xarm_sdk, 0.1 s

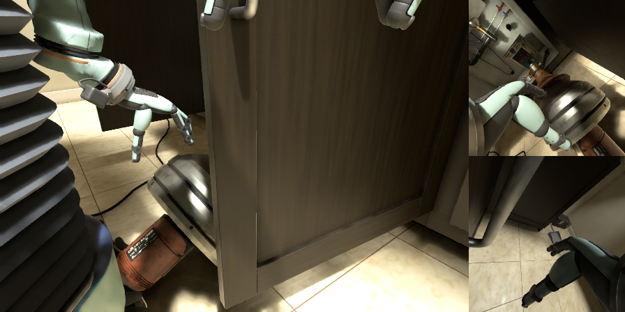R 438 77 499, 0 0 -100, 100 0 0, 81, tips 13 -10 103, 18 89 104, 3 90 105. L 222 317 300, 1 5 -100, -67 -74 -5, 81, tips 13 11 103, 18 -88 105, 4 -90 105. Camera 438 -109 494, -19 89 -42, 98 20 -3
right.set_servo_cartesian([438.1, 76.7, 499.3, -179.8, 0.1, 90.0])
right.set_gripper_position(850)
right.move_thumb(12.6, -10.3, 103.3)
right.move_index(17.8, 89.0, 104.3)
right.move_middle(3.4, 89.6, 105.3)
left.set_servo_cartesian([222.1, 316.7, 299.8, -177.3, 1.4, -41.9])
left.set_gripper_position(850)
left.move_thumb(12.8, 10.5, 103.2)
left.move_index(17.7, -87.9, 104.6)
left.move_middle(3.8, -89.6, 104.9)

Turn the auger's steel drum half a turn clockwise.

right.set_servo_cartesian([438.1, 76.7, 499.3, -179.9, 0.1, 90.0])
left.set_servo_cartesian([221.0, 316.2, 311.2, -180.2, -0.8, -35.9])
left.move_thumb(12.7, 10.3, 103.3)
left.move_index(17.9, -89.3, 103.8)
left.move_middle(3.7, -89.4, 105.0)
